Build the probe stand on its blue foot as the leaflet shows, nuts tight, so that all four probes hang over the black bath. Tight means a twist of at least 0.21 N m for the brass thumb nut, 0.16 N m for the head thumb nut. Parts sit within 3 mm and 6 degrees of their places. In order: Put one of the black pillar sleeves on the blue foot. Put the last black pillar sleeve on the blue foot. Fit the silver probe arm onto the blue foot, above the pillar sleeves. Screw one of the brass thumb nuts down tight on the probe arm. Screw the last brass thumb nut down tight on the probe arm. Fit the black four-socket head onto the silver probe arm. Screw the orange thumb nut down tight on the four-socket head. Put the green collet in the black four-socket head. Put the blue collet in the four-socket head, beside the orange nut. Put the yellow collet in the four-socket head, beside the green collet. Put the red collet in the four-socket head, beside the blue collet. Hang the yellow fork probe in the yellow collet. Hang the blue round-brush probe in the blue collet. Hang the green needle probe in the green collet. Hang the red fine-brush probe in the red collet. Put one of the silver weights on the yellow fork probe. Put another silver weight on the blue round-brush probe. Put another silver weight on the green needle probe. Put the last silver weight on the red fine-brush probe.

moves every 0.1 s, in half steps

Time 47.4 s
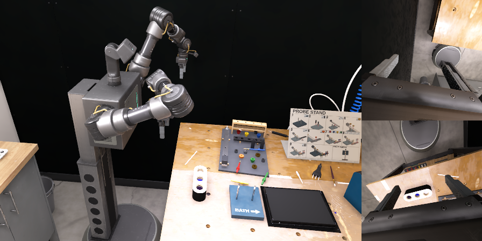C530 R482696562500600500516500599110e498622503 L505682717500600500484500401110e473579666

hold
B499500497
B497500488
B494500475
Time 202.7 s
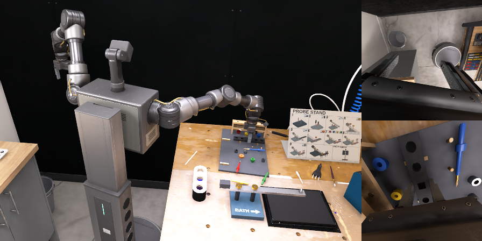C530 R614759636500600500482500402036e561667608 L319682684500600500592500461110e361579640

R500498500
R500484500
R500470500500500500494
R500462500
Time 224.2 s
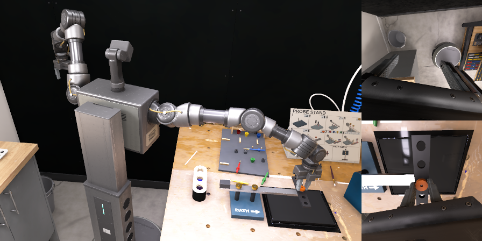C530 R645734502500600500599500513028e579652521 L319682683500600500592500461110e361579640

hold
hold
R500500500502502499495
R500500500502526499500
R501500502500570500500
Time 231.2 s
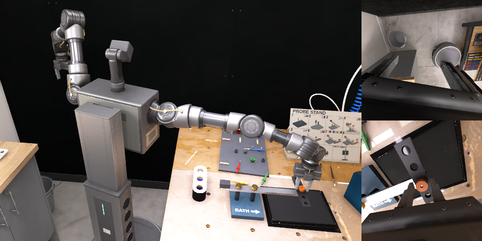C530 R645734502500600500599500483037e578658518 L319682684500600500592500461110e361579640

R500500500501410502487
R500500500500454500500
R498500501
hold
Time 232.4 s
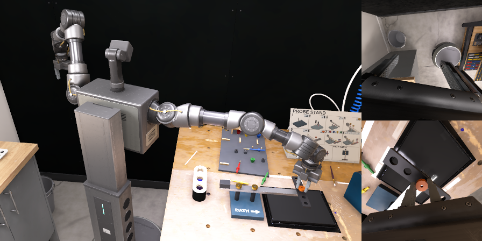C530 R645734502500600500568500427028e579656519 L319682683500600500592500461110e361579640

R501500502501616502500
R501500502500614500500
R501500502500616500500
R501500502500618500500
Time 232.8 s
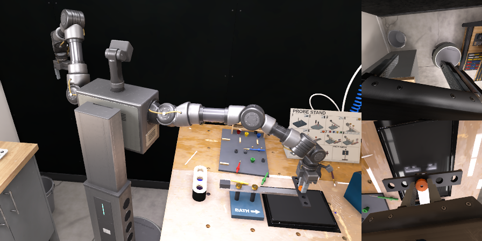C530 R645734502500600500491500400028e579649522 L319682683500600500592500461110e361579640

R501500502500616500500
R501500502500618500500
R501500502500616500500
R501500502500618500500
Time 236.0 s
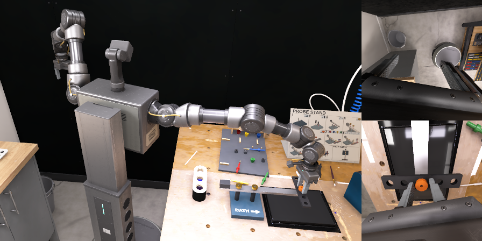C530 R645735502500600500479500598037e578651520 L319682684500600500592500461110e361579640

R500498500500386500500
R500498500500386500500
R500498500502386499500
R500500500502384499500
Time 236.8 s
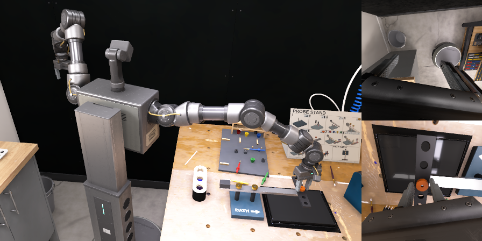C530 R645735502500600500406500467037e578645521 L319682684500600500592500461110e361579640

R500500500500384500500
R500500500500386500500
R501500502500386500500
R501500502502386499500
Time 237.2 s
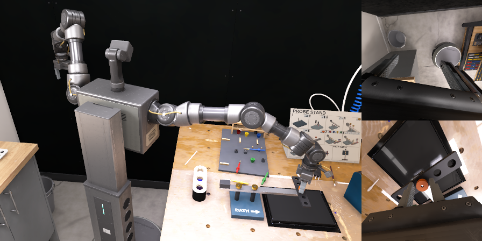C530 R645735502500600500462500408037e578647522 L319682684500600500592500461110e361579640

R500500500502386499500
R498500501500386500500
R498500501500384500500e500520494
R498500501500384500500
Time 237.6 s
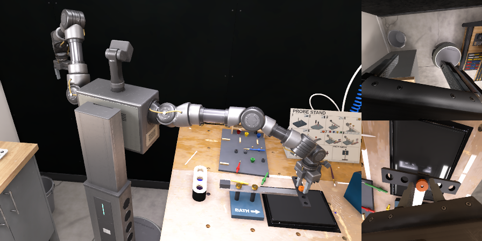C530 R645735502500600500543500410037e579651521 L319682684500600500592500461110e361579640

R500500500500384500500
R500500500500384500500
R499500498501384502500
R497500500501384502500
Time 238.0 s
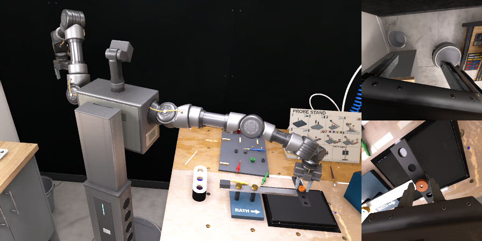C530 R645734502500600500596500474037e578658518 L319682684500600500592500461110e361579640

R498500501502394499487
R498500501502432499500
hold
R501500502
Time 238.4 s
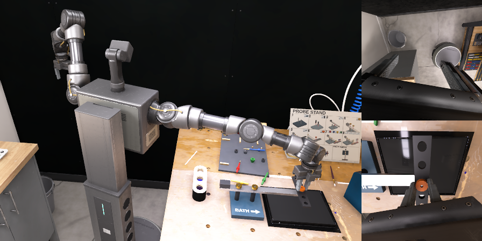C530 R645735502500600500599500514028e578662515 L319682684500600500592500461110e361579640

R501500502500508500500
R501500502500548500495
R501500502500590500500e503484510
R501500502500612500500
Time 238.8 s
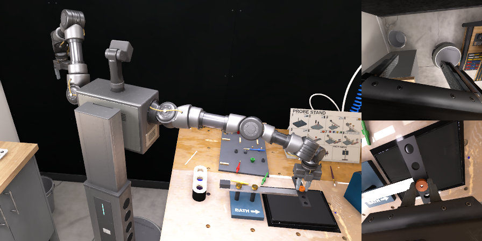C530 R645735502500600500596500472028e578660517 L319682684500600500592500461110e361579640

R501500502501616502500
R501500502501616502500
R501500502500616500500
R500500500500616500500
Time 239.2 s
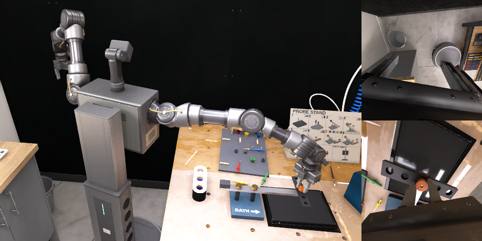C530 R645735502500600500541500409028e579653521 L319682683500600500592500461110e361579640

R501500502500616500500
R501500502500616500500
R501500502502616499500
R501500502500616500500
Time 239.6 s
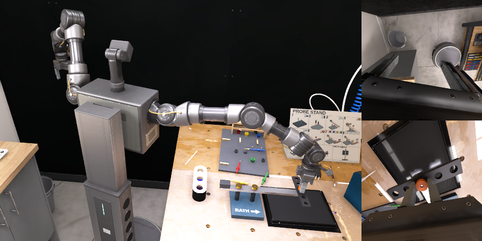C530 R645735502500600500460500408028e578647522 L319682683500600500592500461110e361579640

R501500502501616502500
R501500502503616500500
R501500502502618499500
R501500502500614500500
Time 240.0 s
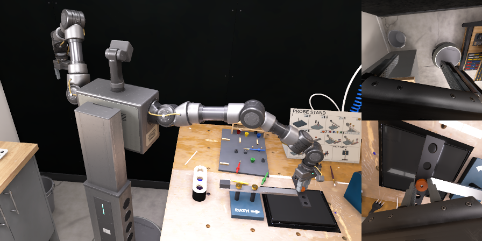C530 R645735502500600500405500470028e578645521 L319682683500600500592500461110e361579640

R501500502500614500500
R501500502500616500500
R501500502500616500500
R501500502500618500500
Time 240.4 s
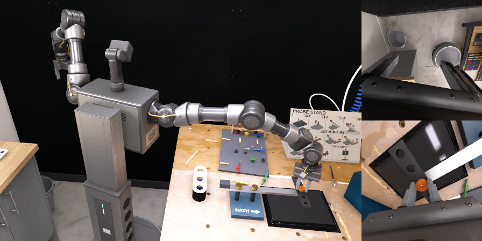C530 R644735502500600500414500551028e578646520 L319682684500600500592500461110e361579640

R501500502502616499500
R501500502502618499500
R501500502500616500500
R501500502500616500500
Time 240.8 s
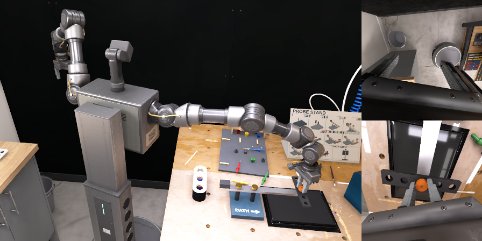C530 R644735502500600500481500598028e578649520 L319682683500600500592500461110e361579640

R501500502500616500500
R501500502500616500500
R501500502500608500500
R501500502500568500500
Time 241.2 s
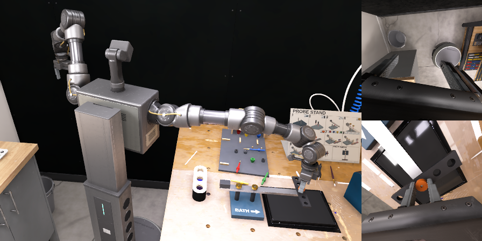C530 R644735502500600500556500583028e579654522 L319682683500600500592500461110e361579640

R501500502500528500500
hold
hold
R501500502500498500514
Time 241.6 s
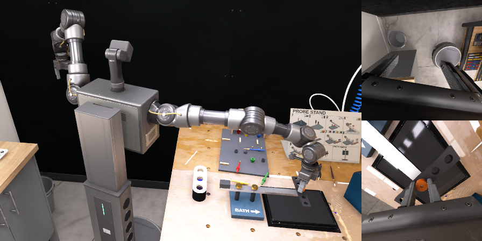C530 R644735502500600500561500579028e579654522 L319682683500600500592500461110e361579640

R501500502500498500509
hold
hold
R499500498500492500500
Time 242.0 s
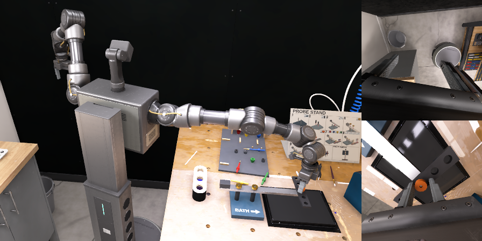C530 R645735502500600500560500580037e579654522 L319682684500600500592500461110e361579640

R499498498500452500500
R500498500502410499500
R502500499502388499500
R499500498499384498500
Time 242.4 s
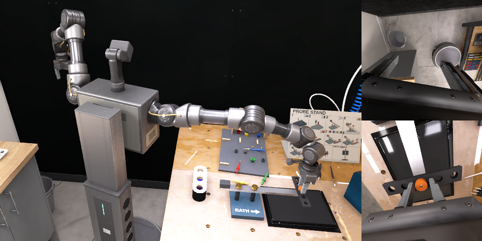C530 R645735502500600501500499600037e579652521 L319682684500600500592500461110e361579640

R499500498499386498500
R500498500500384500500
R500500500500384500500
R502498499499384498500
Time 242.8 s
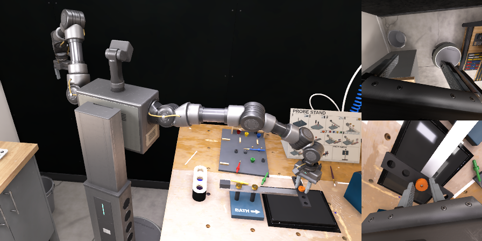C530 R645735502500600500425500566037e578648520 L319682684500600500592500461110e361579640

R502500499500384500500
R500500500500384500500
R500500500500386500500
R501498502502386499500
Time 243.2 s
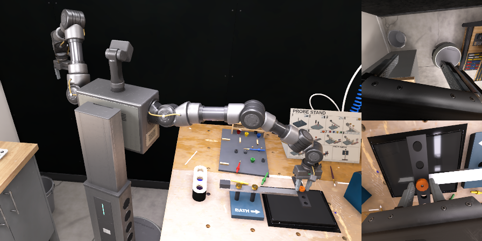C530 R645735502500600500401500487037e578645521 L319682684500600500592500461110e361579640

R500500500502386499500
R500500500502386499500
R500500500499386498500
R500500500499384498500
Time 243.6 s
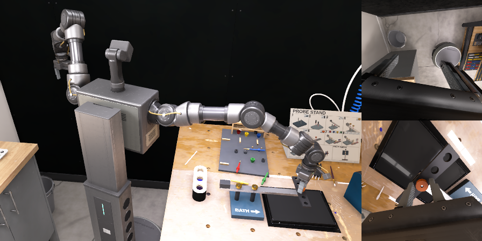C530 R645735502500600500435500424037e578646522 L319682684500600500592500461110e361579640

R501498502500386500500
R498500501501384502500
R500500500500384500500
R500500500502386499500
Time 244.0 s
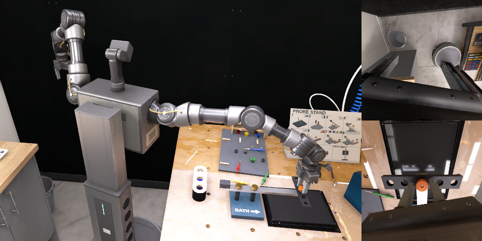C530 R645735502500600500524500403037e579650522 L319682684500600500592500461110e361579640

R500500500502384499500
R498500501500384500500
R498500501500384500500
R498500501501386502500
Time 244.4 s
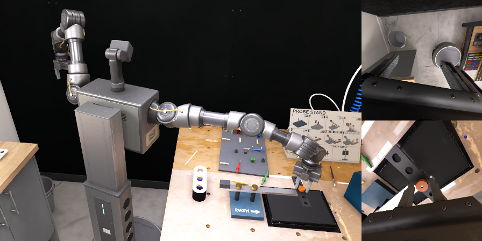C530 R645735502500600500589500454037e579657519 L319682684500600500592500461110e361579640

R499502498501386502500
R499500498500392500485
R500500500500432500500
R500500503500472500500
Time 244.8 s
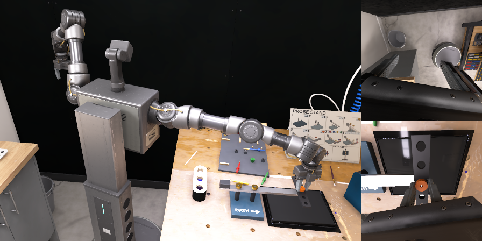C530 R645735502500600500599500514028e578662515 L319682683500600500592500461110e361579640

hold
R501500502502508499500
R501500502502550499500
R501500502500594500493
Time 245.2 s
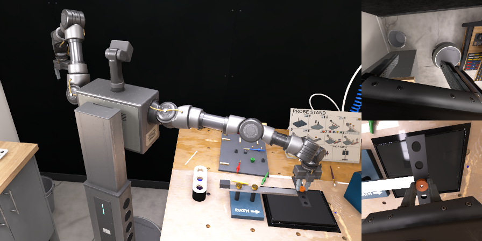C530 R645735502500600500600500500028e578662516 L319682683500600500592500461110e361579640

R501500502500614500504
R501500502500618500500
R501500502500620500500
R501500502500620500500
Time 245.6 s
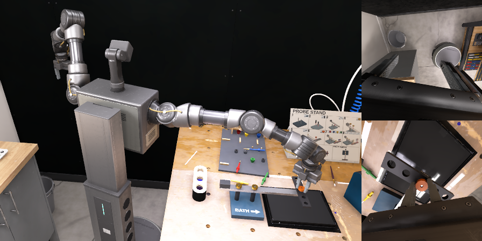C530 R645735502500600500559500419028e579654520 L319682684500600500592500461110e361579640

R501498502500620500500
R503498500500620500500
R503498500500620500500
R503498500500620500500
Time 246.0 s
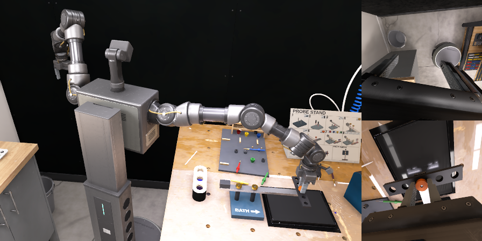C530 R645735502500600500477500403028e578648522 L319682684500600500592500461110e361579640

R503498500500620500500
R503498500500620500500
R503498500500620500500
R503498500500618500500
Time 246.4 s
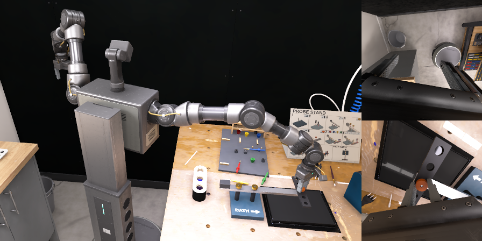C530 R645735502500600501411500454028e578646521 L319682684500600500592500461110e361579640

R503498500500620500500
R503498500500618500500
R501498502500606500500
R501498502500596500500
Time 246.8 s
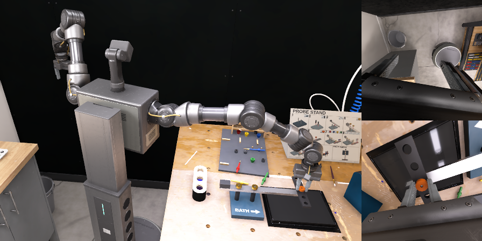C530 R645735502500600500405500531028e578646520 L319682684500600500592500461110e361579640

R501498502500592500500
R502498499500590500500
R502498499500588500500
R499500498500586500500
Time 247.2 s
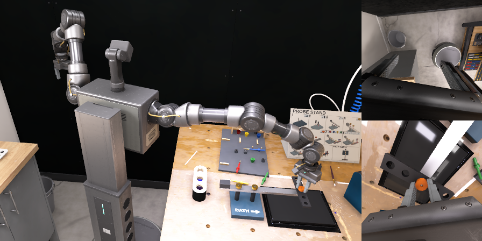C530 R645735502500600501441500581028e578648520 L319682684500600500592500461110e361579640

R499500498500588500500
R500500500500584500500
R499500498498554501500
hold
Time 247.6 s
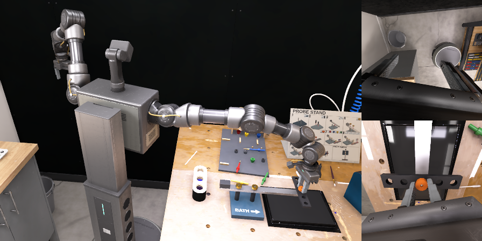C530 R645735502500600500485500599027e578651520 L319682684500600500592500461110e361579640

R498500501500504500500
hold
hold
R500500500500522500500
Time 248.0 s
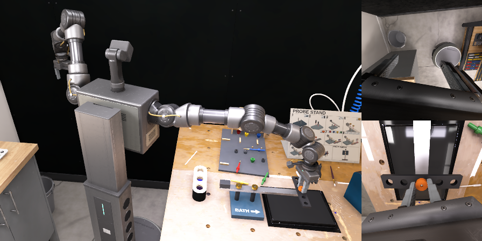C530 R645735502501600500487500599027e578651520 L319682683500600500592500461110e361579640

R500500500500542500500
R498500501501532502504
R500500500500514500500
hold
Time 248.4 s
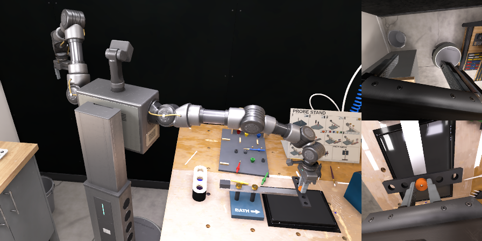C530 R645735502500600500505500600027e579652521 L319682684500600500592500461110e361579640

hold
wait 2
R498500501500502500514
R498500501500502500512
hold
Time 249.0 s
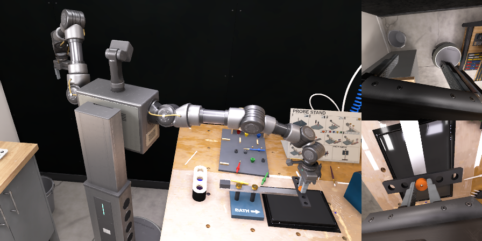C530 R645735502501600500505500600026e579652521 L319682683500600500592500461110e361579640

hold
hold
hold
R500490500
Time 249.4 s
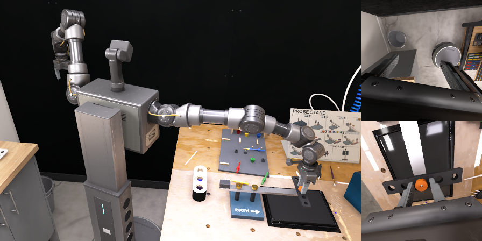C530 R645735502500600500506500600038e579652521 L319682684500600500592500461110e361579640

R498474504
R491462523498490501500
R478458551494476502500
R466464577491464502503e482408513
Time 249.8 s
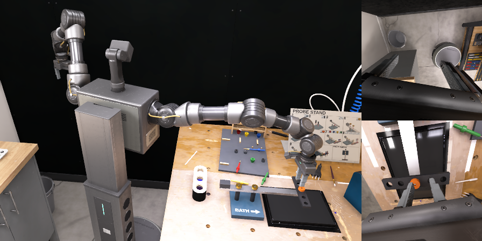C530 R642728510500600497495503600038e577644521 L319682683500600500592500461110e361579640

R460474592490454503500e480400535
R456486599490450506500e485414563
R455494604488448508500e488430584
R457500606489450509500e490444598
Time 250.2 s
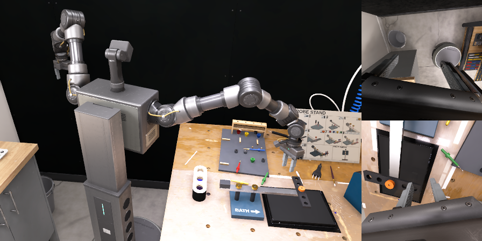C530 R633725530498599488459510591041e574626533 L319682684500600500592500461110e361579640

R457500606489450509500e487454614
R458498605491450511500e482464623
R457498606492450512500e476476629
R457498606492450512500e470486631
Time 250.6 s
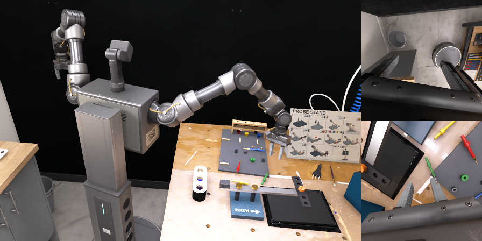C530 R624725552497598480429512569041e570618559 L319682684500600500592500461110e361579640

R457498603490452513500e465496631
R458504605492450515500e460510632
R458516602490450516500e461526623
R462536594492454515500e468546610
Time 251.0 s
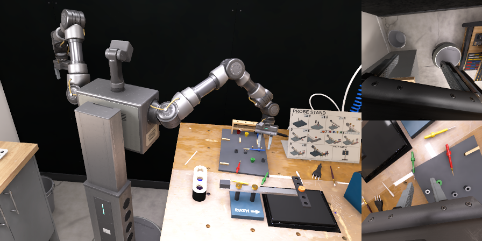C530 R615727574495596471408507538041e562620587 L319682684500600500592500461110e361579640

R468562580495464512500e479566592
R477580562496474511500e489580573
R481588548498480510500e496586556
R486578530498486507500e500570534
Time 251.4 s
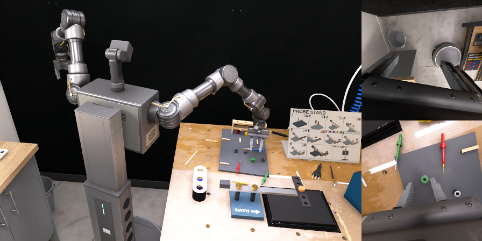C530 R610744587494594467402500520041e559636603 L319682684500600500592500461110e361579640

R492558509500492503500e505548515
R496534498e504530507
Re501514504
hold
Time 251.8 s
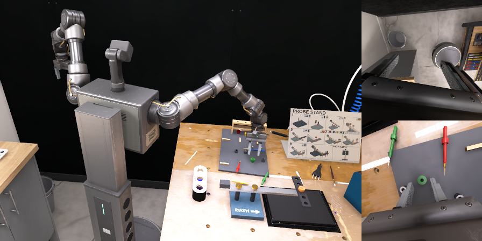C530 R609750587494594467402500518041e560643606 L319682684500600500592500461110e361579640

hold
hold
R499518493
R498534486
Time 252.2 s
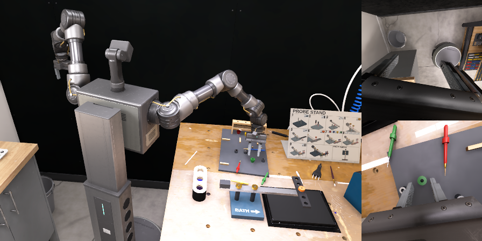C530 R609751587494594467402500518041e560644606 L319682684500600500592500461110e361579640

R497538484
R498532489
R499520493
hold
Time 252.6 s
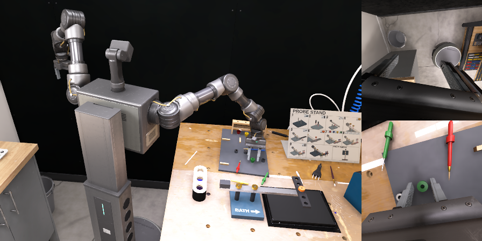C530 R609758584494594467402500518041e561649605 L319682684500600500592500461110e361579640

hold
R498498501500500500481
hold
hold
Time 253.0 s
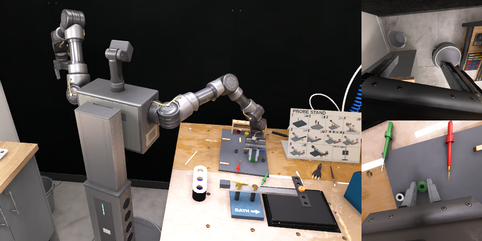C530 R609758584494594467402500518025e561649605 L319682684500600500592500461110e361579640

hold
R500498500
R500484500
R500470500500500500497
R500464500
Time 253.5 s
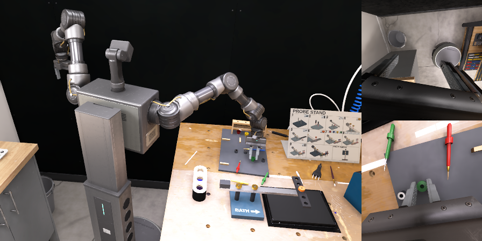C530 R609755584494594467402500518025e561646606 L319682684500600500592500461110e361579640

R499466498
R499480498
R500494500
hold
